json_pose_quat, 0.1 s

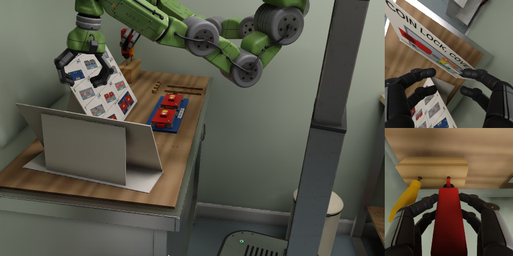R 798 -246 176, 47 10 -88, -22 97 0, 35, tips 18 -25 146, 18 25 146, -18 25 146, -18 -25 146. L 522 558 265, 11 9 -99, 75 65 14, 45, tips 18 31 131, 18 -30 131, -18 -30 131, -18 29 130. Base. Camera -54 1448 621, 26 -87 -41, -95 -32 6
{"right": {"position": [0.798, -0.246, 0.176], "rotation": [0.247, -0.109, 0.962, 0.026], "gripper": 0.035, "thumb": [0.018, -0.025, 0.146], "index": [0.018, 0.025, 0.146], "middle": [-0.018, 0.025, 0.146], "ring": [-0.018, -0.025, 0.146]}, "left": {"position": [0.522, 0.558, 0.265], "rotation": [0.031, 0.413, 0.908, 0.063], "gripper": 0.045, "thumb": [0.018, 0.031, 0.131], "index": [0.018, -0.030, 0.131], "middle": [-0.018, -0.030, 0.131], "ring": [-0.018, 0.029, 0.130]}, "base": [0.000, 0.000, 0.000]}

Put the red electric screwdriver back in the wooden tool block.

{"right": {"position": [0.798, -0.246, 0.169], "rotation": [0.248, -0.110, 0.962, 0.025], "gripper": 0.020, "thumb": [0.018, 0.010, 0.130], "index": [0.017, -0.021, 0.120], "middle": [-0.019, -0.022, 0.118], "ring": [-0.019, 0.023, 0.115]}, "left": {"thumb": [0.018, 0.030, 0.131], "middle": [-0.018, -0.029, 0.130]}}
